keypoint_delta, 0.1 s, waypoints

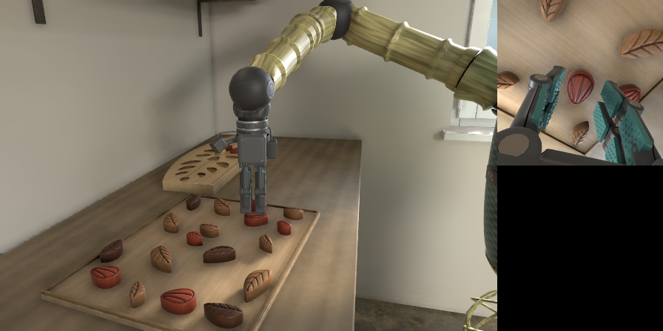R 4 300 743, 0 100 0, 5 0 100, 48. Base. Camera 362, -1 29 96, 100 2 0

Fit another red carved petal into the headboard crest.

R497510500501500500500500500 B500500500
